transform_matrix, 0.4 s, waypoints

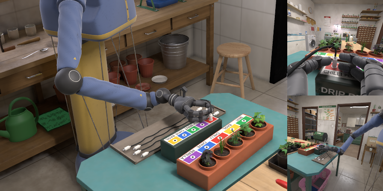R 846 -347 893, 99 -17 -4, -17 -99 2, 18, tips 0 -21 159, 15 19 160, -15 19 160. Base. Camera 1501 -1843 1878, -49 73 -47, 85 52 -7
matrix: 0.046 -0.166 0.985 0.846 0.014 -0.986 -0.167 -0.347 0.999 0.022 -0.043 0.893; gripper: 0.018; thumb: 0.000 -0.021 0.159; index: 0.015 0.019 0.160; middle: -0.015 0.019 0.160
base: 0.000 0.000 0.000

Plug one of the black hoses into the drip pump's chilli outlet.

matrix: 0.044 -0.167 0.985 0.822 0.014 -0.986 -0.168 -0.344 0.999 0.021 -0.041 0.898; gripper: 0.022; thumb: 0.000 -0.023 0.158; index: 0.015 0.021 0.160; middle: -0.015 0.022 0.160
